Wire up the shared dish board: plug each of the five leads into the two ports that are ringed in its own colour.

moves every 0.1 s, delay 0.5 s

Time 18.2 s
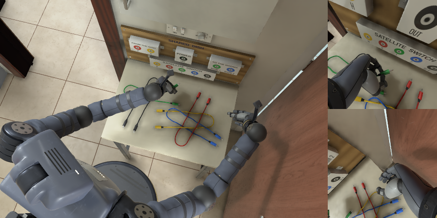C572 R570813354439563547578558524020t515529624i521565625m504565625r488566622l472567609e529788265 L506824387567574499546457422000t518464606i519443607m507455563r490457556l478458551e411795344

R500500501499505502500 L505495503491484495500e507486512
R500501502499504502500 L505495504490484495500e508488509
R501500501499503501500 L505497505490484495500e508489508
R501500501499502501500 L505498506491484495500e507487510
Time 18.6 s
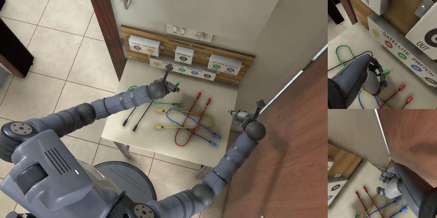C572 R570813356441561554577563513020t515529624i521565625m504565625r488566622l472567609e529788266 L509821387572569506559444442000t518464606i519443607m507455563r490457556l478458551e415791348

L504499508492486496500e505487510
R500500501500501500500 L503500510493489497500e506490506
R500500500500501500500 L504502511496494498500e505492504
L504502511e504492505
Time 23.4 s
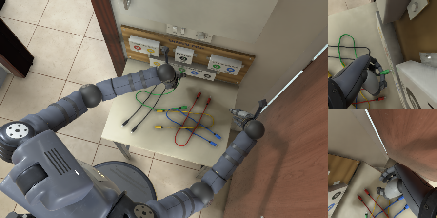C572 R571813356445560558576565504020t515529624i521565625m504565625r488566622l472567609e528788267 L515818400575563523566425489000t517463605i518443607m507455562r490456555l478458551e423774360

L502499512
L502500513500499500500e504489504
L501500514e503489505
L501500514e504490504
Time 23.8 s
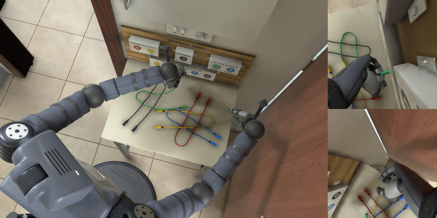C572 R571813356445560558576565504020t515529624i521565625m504565625r488566622l472567609e528788267 L516818401571565527568427497000t515462605i518442608m507455562r490456555l478458551e426772359

L502501514e505490503
Le505491503
L501501511t511475480i508532474
L501501508
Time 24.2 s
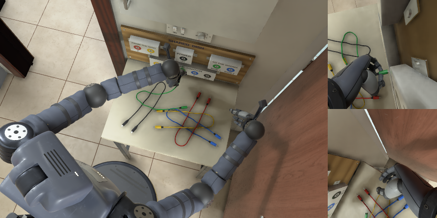C572 R571813356445560558576565504020t515529624i521565625m504565625r488566622l472567609e528788267 L516817403570565527568427499000t513460604i518440608m507455562r490456555l478458551e428768360

L500501505e500503498
L499501503e500505496
L499501502e500504497
Le500502499
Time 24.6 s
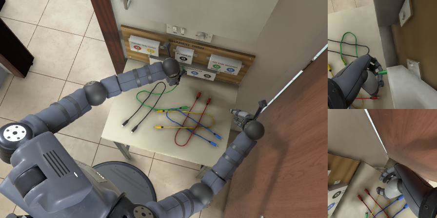C572 R571813356445560558576565504020t515529624i521565625m504565625r488566622l472567609e528788267 L516817404570566527568427500000t511459603i518440608m507455562r490456555l478458551e428767360

hold
hold
hold
Rt500499500i500501500
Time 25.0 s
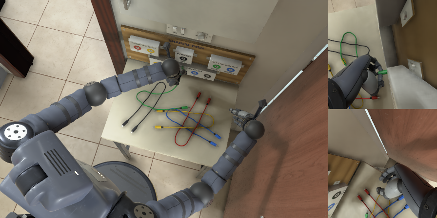C572 R571813357445560558576565504020t515529624i521565625m504565625r488566622l472567609e528788267 L516818403571565528568427499000t512460604i518440608m507455562r490456555l478458551e428769359

Rt500493502i500508502m500495497r500498499
Rt500480502i498522502m501482482r501485489l502493497
Rt500468500i495533499m501480466r502477472l506478485
Rt500467497i494531496m501486457r502478455l507473467
Ri498519496m501497472r502490459l504481459
Ri498507498m501500485r501498479l501494468
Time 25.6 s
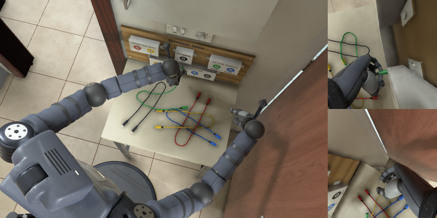C572 R571813356445560558576565504021t515529624i521566626m504565625r488566622l472567609e528788267 L516818403571565527568427499000t512460604i518440608m507455562r490456555l478458551e428770359

Rt500496499r500500494l500500487
Ri499500500m500500497r500500498
Rt500510502i500495502r500501496l500501497 L499501502t509475481i507530477r500501501
Rt500512502i500489502 L499500501t508484490i505522486m500501504r500502503l500501501
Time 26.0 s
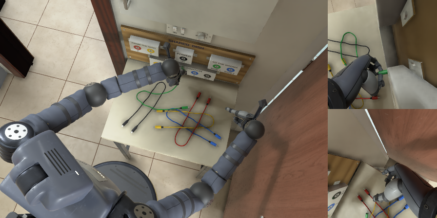C572 R571813356445560558576565504063t515494625i516602625m505543583r490539582l479540584e528788267 L516818403571565527568427499000t512460604i518440608m507455562r490456555l478458551e428770359

R500500500t500513501i500489501 L498500500t506500499i501506496m500501506r500504505l501501504
Rt500509497i500488496 L499499499t505510504i499495500m500501508r500501506l501502508
R501499499t500509492i500490491 Lt505511504i499493500m500500506r500501505l501502506
Rt501511485i501487483 L500498499t503511503i499493500m500499504l500501504
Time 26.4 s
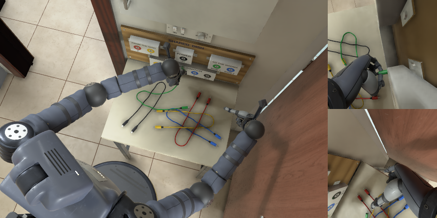C572 R571813356445560558576565504072t515488623i515605624m506544575r490539569l479538563e528788267 L516818403571565527568427499000t512460604i518440608m507455562r490456555l478458551e428770359

R498499501t501510485i501489486 L497498498t501504499i500497500m500500502r500500502e498505497
R490499505499502498500t501511490i501490492 L493494494t500500498i500500501m500501503r500500502l500500501e494512495
R482498509497503494500t501511495i501490498 L487490488t499498499i500501500r500500502e488519495
R474496512496505491500t501509498i501490500 L477485485502502500500r500500502e477525497
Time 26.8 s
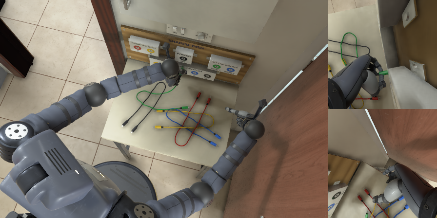C572 R571813357445560558575565504047t515505623i515589623m506544574r490540566l479539559e528788267 L516818403570565528568427499004t517466606i518438607m507456570r490459562l479460557e427770359

R469494515495506489500t501509499i501495500 L467483483504504500500e468527500
R465494517494507488500t500502500i500499500 L458486484505505500500e459526503
R464494518494508488500t500504498i502491496m500500498r500500498l500500499 L452492487506506501500e453523505
R463494519494508487500t500499500i500498500m501500500r499500500l500499500 L449499492506506501500
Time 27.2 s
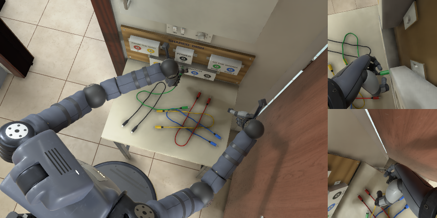C572 R569813358447562558577564502025t516518608i516574608m506544574r490540566l479539559e526790267 L514816401571565527568427499012t518472606i518434608m507456574r490460565l479461559e424775358

R462495519494508487500t500501500m500500501r500500501 L449503495505506500500e450522496
R462497519494508487500t501510497i501491497m500500499r500501499l500500499e490496519 L448504496505507500500e454526484
R464503519494508486500t501501500i500501500m500500501r500501500l500501500e498491519 L448505497506506501500e456526477
R468511517493508486500t500499501e495491520 L448505497506506501500
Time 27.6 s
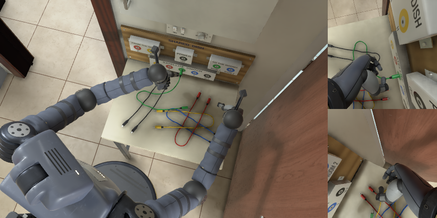C572 R556811364464574557586550490013t517527606i517567608m506544574r490540566l479539559e519793271 L499809394572564527568427491011t517471607i517435608m507457574r490460566l479461559e408786359

R472519515493508487500i499506502m500500501r500500501e485496522 L449505498506506501500
R478525513494508488500e480500519 L449505499506506501500
R485529509495507488500t500499500e480501516 L451505498505505500500
R492529505496506490500e483500512 L457504497504505500500
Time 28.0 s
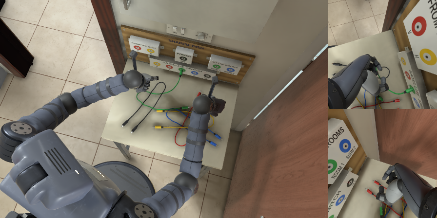C572 R541810372486583553592531475003t518533605i518559606m506544573r490540565l478539559e515792279 L477810392574562525567429478011t517471607i517435608m507457574r490460566l479461559e387796353

R497526502497504493500 L466503497504504501500
R500520501498502497500 L477503499503503501500
R500515501 L486502500
R500509501 L492501500
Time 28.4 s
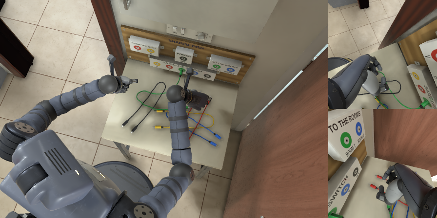C572 R531819378509589545592510462010t517530606i518565607m506544574r490541566l478540559e508791288 L455812391576561524565432466011t517471607i517435608m507457574r490460566l479461559e363797350

R500505500 L495500500
L498500500
L500500499500501500500
hold
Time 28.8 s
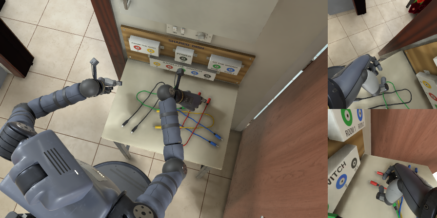C572 R530830379519589541590500457010t517529606i518565607m506543574r490541566l478540559e504791290 L441813391577560523564434460011t517471607i517435608m507457574r490460566l479461559e349794347

hold
R504503503500501500500
R508506506500502500500
R510510509500502500500
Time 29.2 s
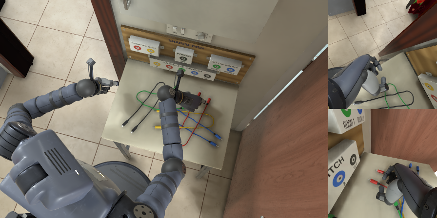C572 R530831379519589541591500457010t517529606i518565607m506543574r490541566l478540559e503792290 L440813390577560523564434460011t517471607i517435608m507457574r490460566l479461559e348793346

R511513509500503499500
R509514507
R505514504500501500500e500493507
R503511502e503494505 L500500500
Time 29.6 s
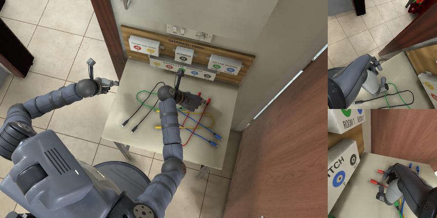C572 R531832380519589541590500457010t517529606i518565607m506543574r490541566l478540559e503790292 L440813390577560523563434459011t517471607i517435608m507457574r490460566l479461559e347793346

R502508501e503496503
Re502499501
hold
hold
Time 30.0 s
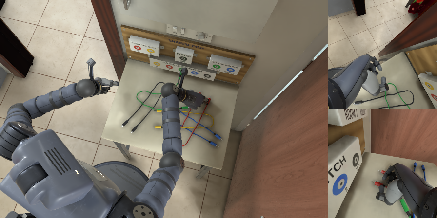C572 R535838383521589540589500454010t517529606i518565607m506543574r490541566l478540559e501787296 L440813390577560523563434459011t517471607i517435608m507457574r490460566l479461559e347793346

hold
hold
hold
Rt500505500i500495500
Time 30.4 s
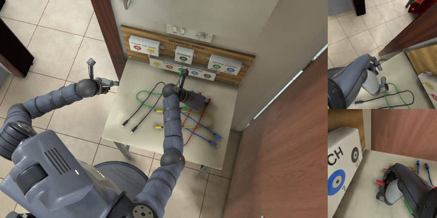C572 R536841384521589540589500454010t517529606i518565607m506543574r490541566l478540559e502786297 L440814390577560523563434459011t517471607i517435608m507457574r490460566l479461559e347793346

hold
Ri501495500
Ri501495500
Rt500501500i501495500
Ri499500500
Rt501510494i501490494m500500499r500500499l501500499
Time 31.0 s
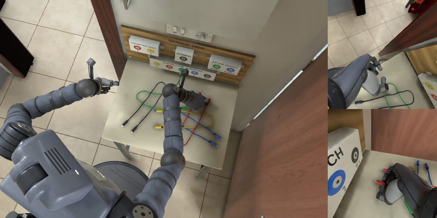C572 R536840384521589540589500454005t517532606i518562608m506543574r490541566l478540559e502786297 L440813390577560523563434459011t517471607i517435608m507457574r490460566l479461559e347793346

Rt503521486i504480485m500500497r500500497l501500498
Rt505528479i507474477l501500497
R500500500m500500497r500500497
Rt504525483i506474480m500500497r500500497l500500498
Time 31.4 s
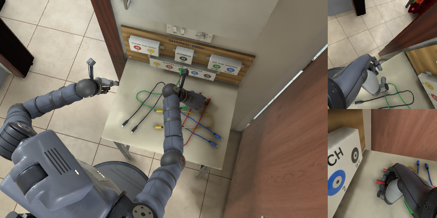C572 R536840384521589540589500454002t517534607i519558608m506543574r490541566l478540559e502786297 L440813390577560523563434459011t517471607i517435608m507457574r490460566l479461559e347793346

Rt502521487i505477484m500500497r500500497l500500498
Rt502517490i505480487m500500497r500500497l500500498
Rt501513492i503483489m500500497r500500497l500501498
Rt502512493i504484490m500500497l500501498
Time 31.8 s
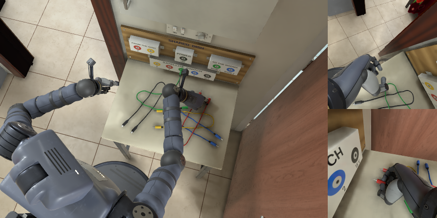C572 R536841384521589540589500454000t518537605i519557607m506543571r490540563l479540556e502786297 L440813390577560523563434459011t517471607i517435608m507457574r490460566l479461559e347793346

Rm500500497r500501497l500501498
hold
Rt502515492i504483488m500501498l500501498
Rr499501499
